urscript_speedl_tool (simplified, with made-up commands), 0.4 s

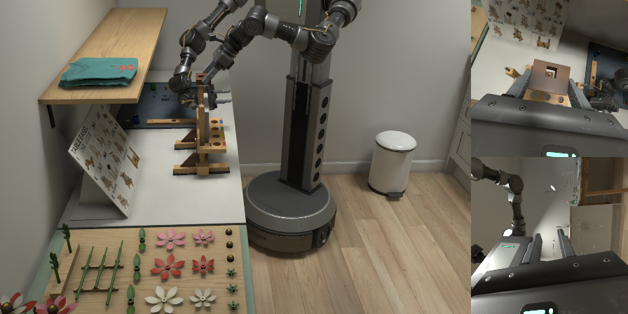R -28 785 1858, 90 -22 -38, 15 97 -20, 31. L -107 600 1601, -65 76 -6, -9 0 100, 69. Base. Camera 1734, 0 51 86, 100 -1 0

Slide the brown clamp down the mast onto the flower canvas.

right: speedl(in_tool([0.000, 0.000, 0.000, 0.00, 0.00, 0.00]), a=5)
right: rq_move(182)
left: speedl(in_tool([-0.016, 0.000, 0.019, 0.00, 0.00, 0.00]), a=5)
left: rq_move(118)
set_base([0.000, 0.000, 0.000])
